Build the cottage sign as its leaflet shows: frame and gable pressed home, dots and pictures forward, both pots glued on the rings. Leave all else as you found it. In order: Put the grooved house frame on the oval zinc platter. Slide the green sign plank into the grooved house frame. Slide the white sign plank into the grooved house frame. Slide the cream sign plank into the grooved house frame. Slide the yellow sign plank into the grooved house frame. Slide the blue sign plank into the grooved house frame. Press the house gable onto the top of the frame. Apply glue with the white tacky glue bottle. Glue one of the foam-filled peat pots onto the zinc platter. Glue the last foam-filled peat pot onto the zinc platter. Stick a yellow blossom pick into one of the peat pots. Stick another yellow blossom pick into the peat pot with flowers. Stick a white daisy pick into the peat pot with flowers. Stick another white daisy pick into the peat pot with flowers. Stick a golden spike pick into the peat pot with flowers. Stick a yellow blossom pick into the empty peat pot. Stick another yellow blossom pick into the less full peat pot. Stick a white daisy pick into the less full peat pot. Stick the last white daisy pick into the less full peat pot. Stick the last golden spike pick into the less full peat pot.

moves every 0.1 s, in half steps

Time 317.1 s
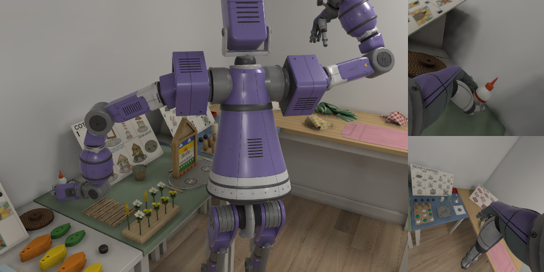C523 R618558627500600500485500599096t515488623i521606624m504606625r487607622e655569574 L357694567454536581587502549030t517477626i521432627m503433627r490460566e413609537

hold
L500500500
hold
hold
hold
Lt498496499i500506499m501507498
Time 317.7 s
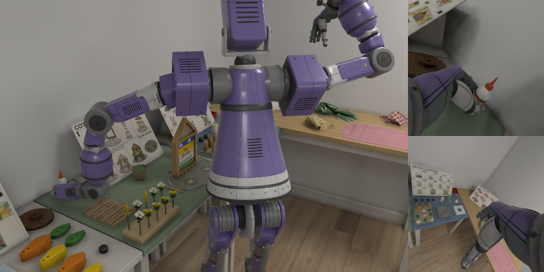C523 R618558627500600500485500599096t515488623i521606624m504606625r487607622e655569574 L357693567454536581587502549030t517477626i521432627m503432627r490460566e413608536

Lt500499500i500502500m500502500
Lt501500500i500499500m500499500
Lt500499500i500498500m499498500
Lt500500499i499497500m500497500
Lt500501500i499497500m500497500
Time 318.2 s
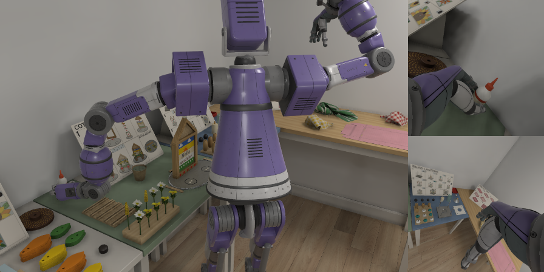C523 R618558627500600500485500599096t515488623i521606624m504606625r487607622e655569574 L357693567454536581587502549035t517480626i520430627m503430627r490460566e413608536

Lt499504499i500494499m501494499
L502498498t499507499i502491499m502491499
L507488487t499508499i502490499m502489499
L512474477t499505499i502494499m502494499
L515462470
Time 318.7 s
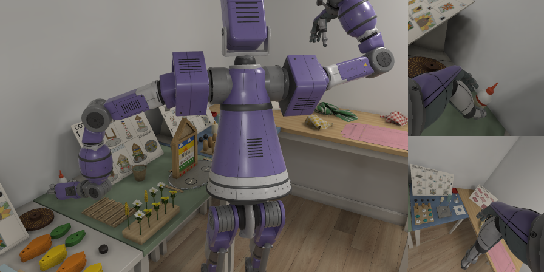C523 R618558627500600500485500599096t515488623i521606624m504606625r487607622e655569574 L359690564454536581587502549055t516488625i523419626m506419626r490460566e412605534

L517456472i501500499
L512454481
L503460494
L500474500t500499500
hold
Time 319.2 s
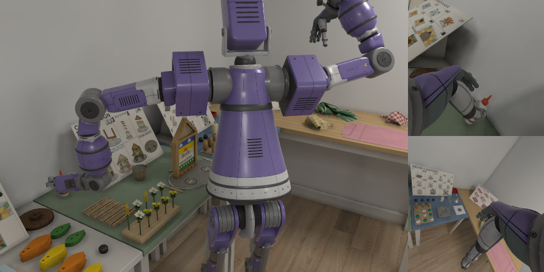C523 R618558627500600500485500599096t515488623i521606624m504606625r487607622e655569574 L361680561454536581587502549054t515488624i523419625m506419626r490460566e409594528

hold
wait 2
Lt499503500i500496501m500498500r500500501
Lt499510501i500488502m500492501r500502513
Lt500518500i498484501m499484501r499492537
Lt500520499i498482498m498480500r497456552
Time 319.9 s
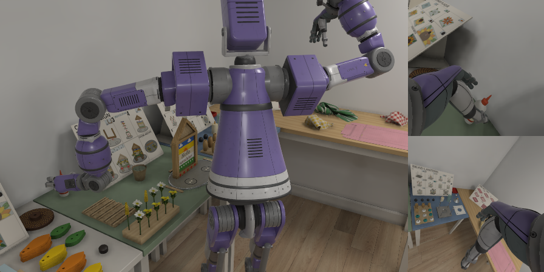C523 R618558627500600500485500599096t515488623i521606624m504606625r487607622e655569574 L361680561454536581587502549082t515502625i522403627m505406627r489458595e409594528

Lt500514498i498488497m498484499r498439540
Lr499450515
Lr500475500
Lr500488498
L504500502500498498500t500498501i500501500m500502500r500500499
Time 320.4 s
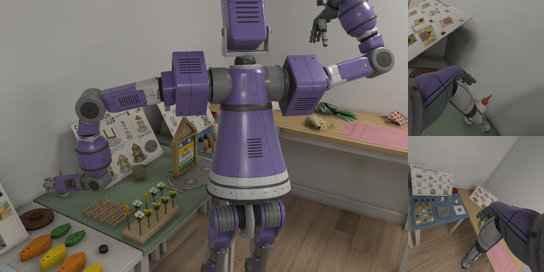C523 R618558627500600500485500599096t515488623i521606624m504606625r487607622e655569574 L361680561454536581587502549096t515512623i521398625m504394626r487396622e409594528

L523494512501494486500t500492501i500506500m500508500r500507499
L547488523501490474500t500489501i500507500m500511500r500509499
L568482533504484461500t500494502i500499500m501500500r500502500
L583478544505480453500t501484503i500505501m500502500r500501500
L588476549503478451500t500501499i500502499m500504499r500502500
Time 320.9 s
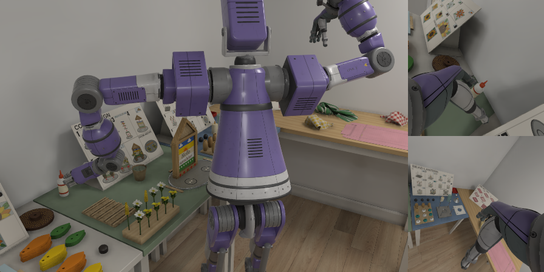C523 R618558627500600500485500599096t515488623i521606624m504606625r487607622e655569574 L377676569456549575575474561077t515496627i521406628m504402626r488404622e409583523

L592478553503474449500t500505498i500501499m500504500
L588480553503472451500t500506498i500494498m500503500
L584482558503472453500t500500499i500499499m500501500
L583484562501470454500t500486501i500506501m500505500
L579488564499468454500t500499500i500500499m500501500
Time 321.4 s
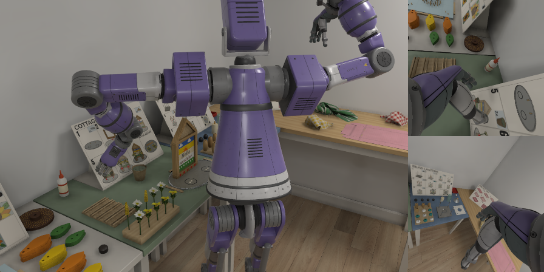C523 R618558627500600500485500599096t515488623i521606624m504606625r487607622e655569574 L401672584462566565538447576072t515495625i521407626m504408625r488406621e409579522

L578490568499466456500t500498500i500499500
L576490572499464456500t500506499i500499499m500498500
L572492577498462458500
L569494579498460460500
L569496583496458460500e505534582
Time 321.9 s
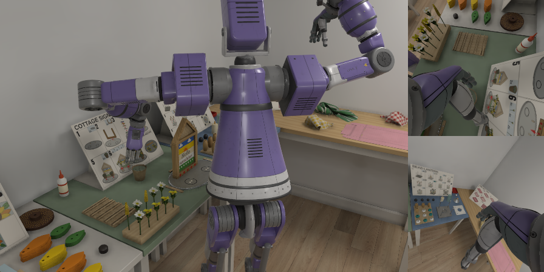C523 R618558627500600500485500599096t515488623i521606624m504606625r487607622e655569574 L421670603470580552486443581079t515500624i521406625m504406625r488406621e408589537

L565498584494458462500e511528585
L563498586494458466500
L563498584495458468500
L563500582495456468500
L563498584493454471500
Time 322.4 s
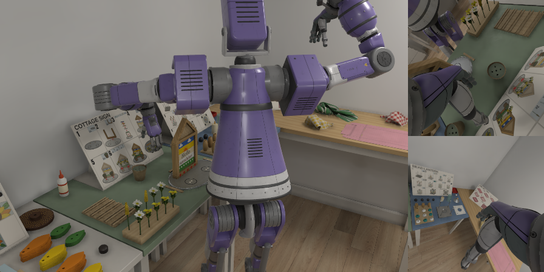C523 R618558627500600500485500599096t515488623i521606624m504606625r487607622e655569574 L439670626479591536439459567079t515500624i521406625m504406625r488406621e413597560

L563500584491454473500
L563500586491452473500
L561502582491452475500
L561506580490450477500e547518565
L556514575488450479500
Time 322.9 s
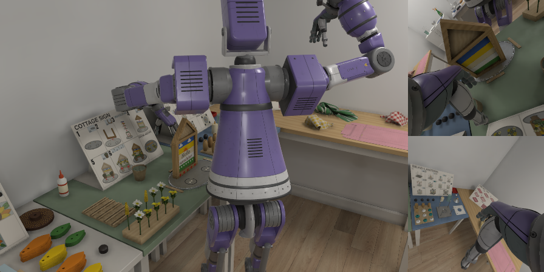C523 R618558627500600500485500599096t515488623i521606624m504606625r487607622e655569574 L456671648489598518407484534079t515500624i521406625m504406625r488406621e425604579

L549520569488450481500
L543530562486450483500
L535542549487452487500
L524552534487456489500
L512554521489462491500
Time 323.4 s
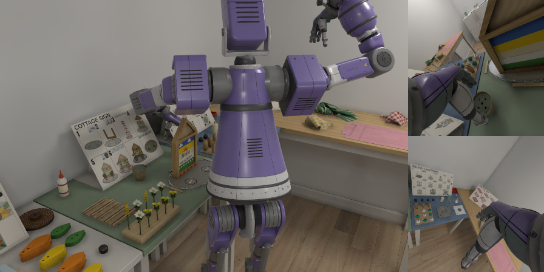C523 R618558627500600500485500599096t515488623i521606624m504606625r487607622e655569574 L466681661499600501400500491079t515500624i521406625m504406625r488406621e440611592

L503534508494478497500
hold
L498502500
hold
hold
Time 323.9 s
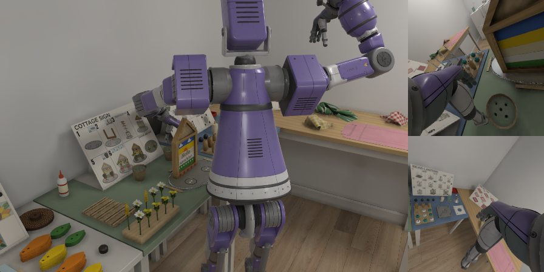C523 R618557627500600500485500599096t515488623i521606624m504606625r487607622e655569574 L467684661500600500401500485079t515500624i521406625m504406625r488406621e443613592

hold
hold
L486488479500502500500
L470478459500504500500
L458482446502506500500
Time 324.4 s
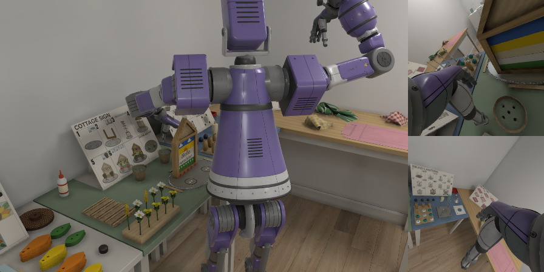C523 R618558627500600500485500599096t515488623i521606624m504606625r487607622e655569574 L462681656500600500401500487079t515500624i521406625m504406625r488406621e437613588

L458494444500506498500e447488451
L467510457500504498500e468494467
L481522476500504500500
L493516489
hold
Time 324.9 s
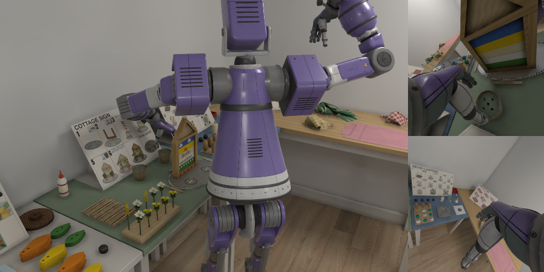C523 R618558627500600500485500599096t515488623i521606624m504606625r487607622e655569574 L456684647500600501400500491079t515500624i521406625m504406625r488406621e429612580

hold
L498500500
hold
L500498498500502500500
L497486492508510499500
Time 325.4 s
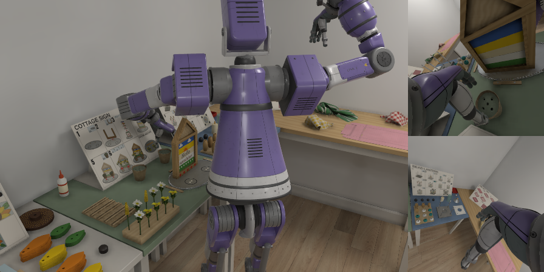C523 R618558627500600500485500599096t515488623i521606624m504606625r487607622e655569574 L456683647500600501400500492079t515500624i521406625m504406625r488406621e429612580

L490476485518520498500
L483488476524526498500
L479506472524528498500
L484518480520524498500
L491522491516518500500
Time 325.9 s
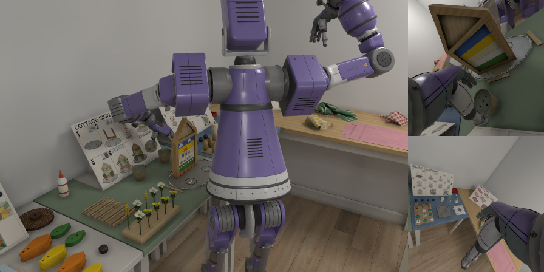C523 R618557627500600500485500599096t515488623i521606624m504606625r487607622e655569574 L452683642504598521401501515079t515500624i521406625m504406625r488406621e424612571

L498516496510510501500
hold
hold
hold
L500516500
L500532500500502500500
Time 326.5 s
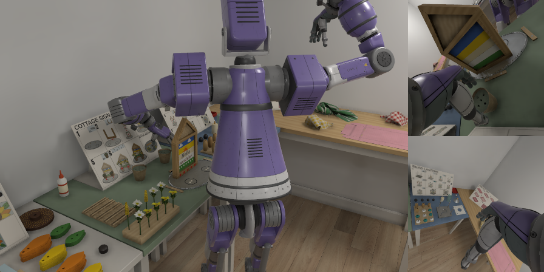C523 R618557627500600500485500599096t515488623i521606624m504606625r487607622e655569574 L452686642504597524402500518079t515500624i521406625m504406625r488406621e424613571

L500538500
L502534502500502500500
L502520500
hold
L498500500
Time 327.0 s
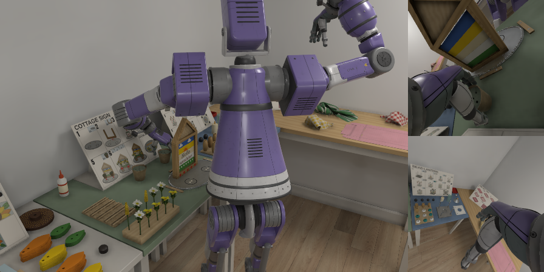C523 R618557627500600500485500599096t515488623i521606624m504606625r487607622e655569574 L452693642505597524402500519079t515500624i521406625m504406625r488406621e427617572

hold
Lt501492500i500507500m500507500r500507500
Lt502486501i500515501m500513500r500515500
Lt502487500i500514500r500514500
Lr500512500
Lt501496500m500503500
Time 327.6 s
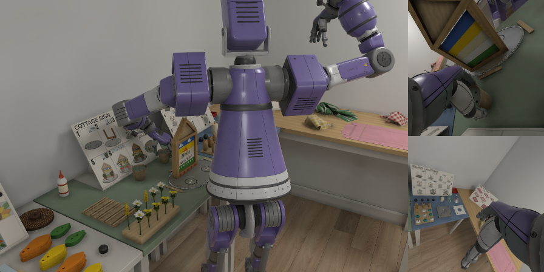C523 R618558627500600500485500599096t515488623i521606624m504606625r487607622e655569574 L452693642505597524402500519054t517489625i521421626m504418626r488421621e427617573

Lt500494499i501503499m500505499r500506500
Lt500491499i501504500m500505499r500508500
Lt500488499i501504500m500505499r500509499
Lt499485499i500504500m500505499r501510499
Lt498483498r502510498
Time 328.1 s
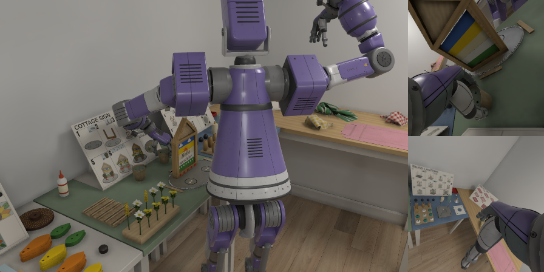C523 R618558627500600500485500599096t515488623i521606624m504606625r487607622e655569574 L452692642505597524402500519052t519489624i522423625m504420625r487426622e427617572

Lt497480498i499502500m500503499r502509497
hold
hold
L509476509498492500500
L520450518496482498500
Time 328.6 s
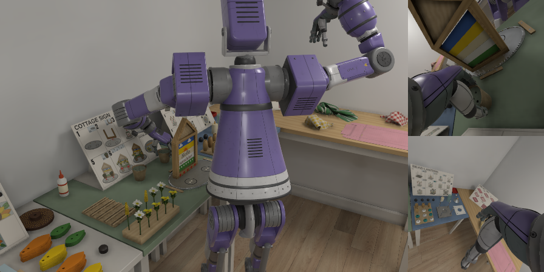C523 R618558627500600500485500599096t515488623i521606624m504606625r487607622e655569574 L453691643504597523401500517051t519487625i521422626m504419625r487425621e426616572

L527440527494476497500e486472501
L533442531494472497500
L536440534494468497500
L538440534494466499500
L538442532494468499500
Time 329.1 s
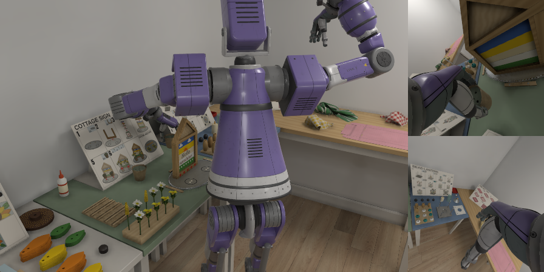C523 R618557627500600500485500599096t515488623i521606624m504606625r487607622e655569574 L462674651500598518401502489051t519487625i521422626m504419625r487425621e424609574

L539446530494468499500
L543448528494468501500
L548454521494468505500
L554460514497468506500
L559466508499468508500e504472520
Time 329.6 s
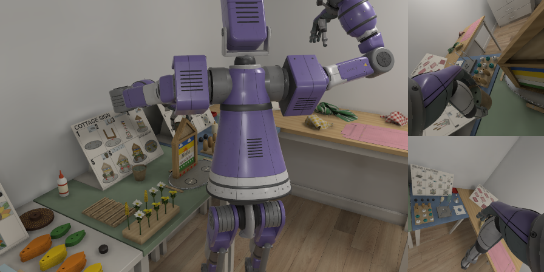C523 R618558627500600500485500599096t515488623i521606624m504606625r487607622e655569574 L474661657493599512408498460051t519487625i521422626m504419625r487425621e424604578

L562476500499470512500
L568484493501470514500
L573494486504470516500
L575498482506472519500
L576508474506474519500
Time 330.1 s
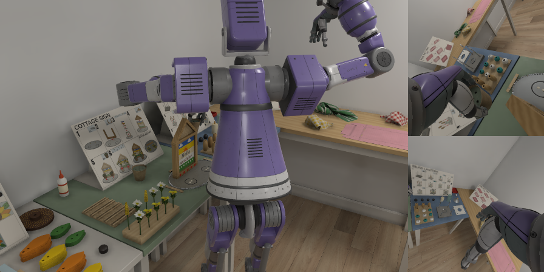C523 R618558627500600500485500599096t515488623i521606624m504606625r487607622e655569574 L492658655475596510424487437051t519487625i521422626m504419625r487425621e430601586

L577516468508474519500
L570526460512472515500
L560534456511472511500
L547544451510472503500
L534552444510470497500
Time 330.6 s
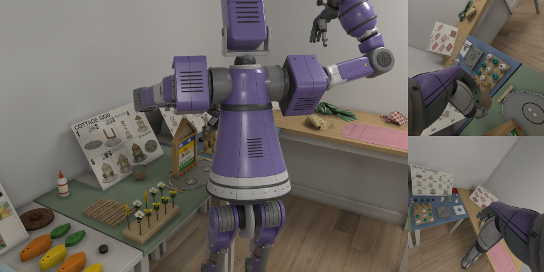C523 R618558627500600500485500599096t515488623i521606624m504606625r487607622e655569574 L509665644462592510445486418051t519487625i521422626m504419625r487425621e443611594

L512556444509472489500e508550477
L498562446506474483500e490546461
L484564447504476479500e476542448
L479562450502480478500
L477558456500482478500
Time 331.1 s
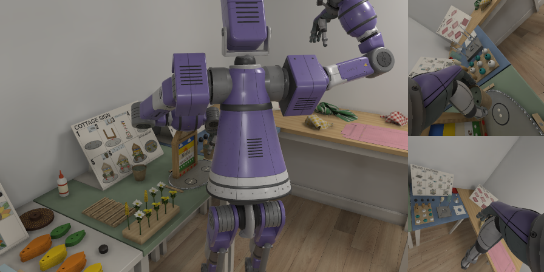C523 R618558627500600500485500599096t515488623i521606624m504606625r487607622e655569574 L509682629475597507465498406051t519487625i521422626m504419625r487425621e439624582

L478544466500486482500
L486528479501492488500
hold
hold
hold
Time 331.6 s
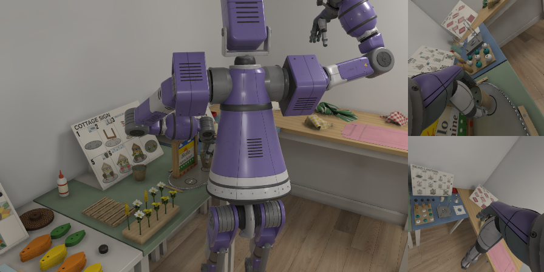C523 R618557627500600500485500599096t515488623i521606624m504606625r487607622e655569574 L506688624484598506472501404051t519487625i521422626m504419625r487425621e436626575

L500500500
L500502498498502502500
L500504498498506504500
L502506498498506504500
L502508498496506504500
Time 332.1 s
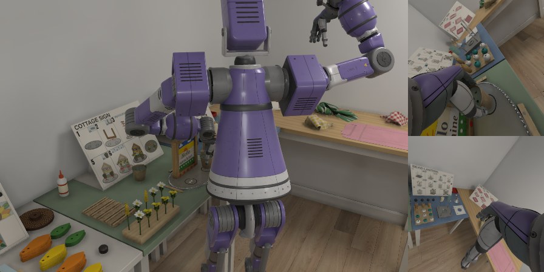C523 R618558627500600500485500599096t515488623i521606624m504606625r487607622e655569574 L506689624482598505469499405051t519487625i521422626m504419625r487425621e436626575

L500508498496506504500
L500506498498506502500
L500506498
L500506500
L500508500
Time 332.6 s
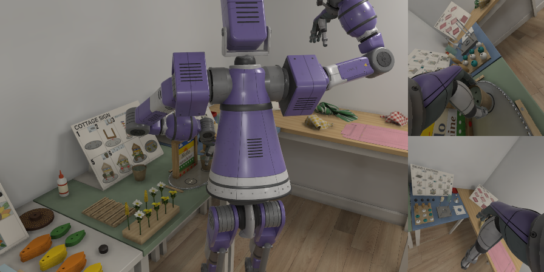C523 R618558627500600500485500599096t515488623i521606624m504606625r487607622e655569574 L506691624480598504465497406051t519487625i521422626m504419625r487425621e436626576

L500506500
L500504500
L500500500
hold
hold
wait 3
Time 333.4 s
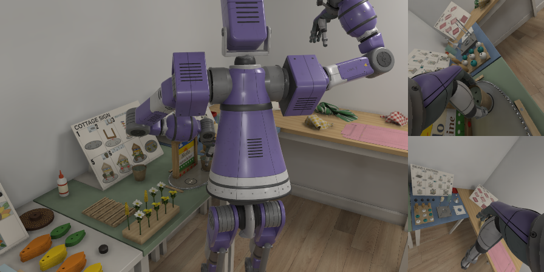C523 R618558627500600500485500599096t515488623i521606624m504606625r487607622e655569574 L506692624480598505465497406051t519487625i521422626m504419625r487425621e436627576

Lt497499500i500501500m500500501r500501500
Lt499500500i500501500m500500501r500501500
Lt500501500i500499500m500499500r500499500
Li500498500m500499499r500499500
Lt500501500i500497500m500498499r500498500
Lt500502500i500497500m500497500r500497500
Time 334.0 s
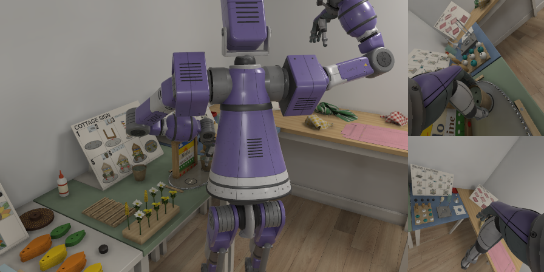C523 R618558627500600500485500599096t515488623i521606624m504606625r487607622e655569574 L506692624480598504465497406056t519490625i521420626m504417625r487422622e436627576

Lt498507500i500491500m500492500r500488500
Lt497511500i500487500m500488501r500484500
Lm500492500
L500496500t498504500
L500476500
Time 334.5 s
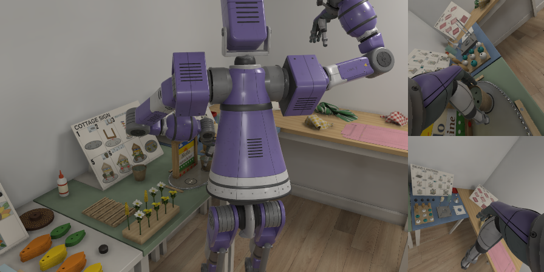C523 R618558627500600500485500599096t515488623i521606624m504606625r487607622e655569574 L506691624480598504465497406079t516500625i521406626m503406625r487406622e436627576

L498450502t499500500
L493424509496498498500
L486406520492496497500
L481398526488496497500e481440528
L479396530485494495500e481434530
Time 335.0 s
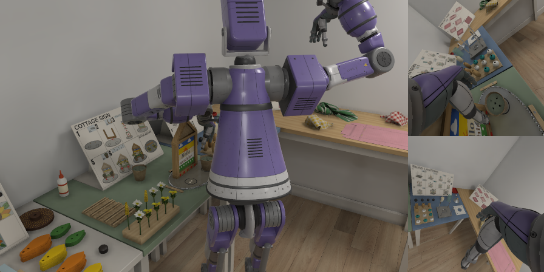C523 R618557627500600500485500599096t515488623i521606624m504606625r487607622e655569574 L503668628482598498467492406079t516501625i521406626m503406625r487406622e432617580

L477392535485492494500
L475394533485494495500
L475396531485494495500
L471398529485492495500
L458402524487492493500
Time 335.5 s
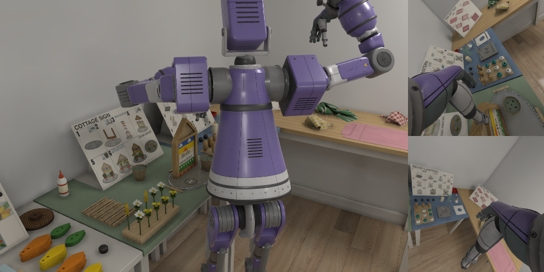C523 R618558627500600500485500599096t515488623i521606624m504606625r487607622e655569574 L495639635488598484473481406079t516501625i521406626m503406625r487406622e429601585

L443414514487494493500
L423450494489494493500e457462454
L409488475495494492500
L405522462499496494500
L415548453502500496500
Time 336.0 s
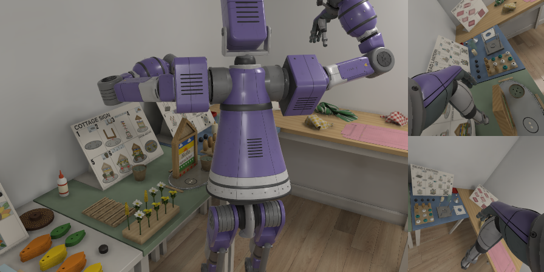C523 R618558627500600500485500599096t515488623i521606624m504606625r487607622e655569574 L473634630495597478476478406079t516501625i521406626m503406625r487406622e417593570

L418558450504500496500
L421562452504500496500
L420564450506500495500
L422564450506498495500
L424564450506498497500
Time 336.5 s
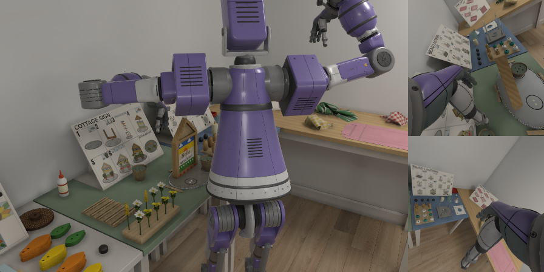C523 R618557627500600500485500599096t515488623i521606624m504606625r487607622e655569574 L452651617499599483475483405079t516501625i521406626m503406625r487406622e408588540

L425566452506500497500
L427570453506500497500
L431574455508500497500
L439582456512500499500
L448586461514500501500
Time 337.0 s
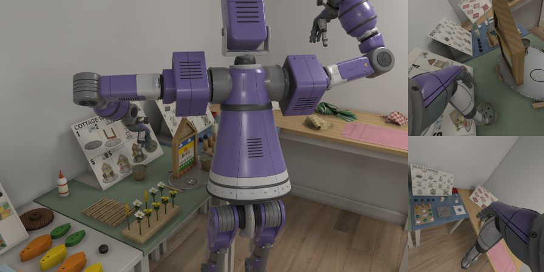C523 R618558627500600500485500599096t515488623i521606624m504606625r487607622e655569574 L434672604501600491475492404079t516501625i521406626m503406625r487406622e409581526

L467582473516500502500
L482572482516500502500
L497542490
L500512498
L500500502
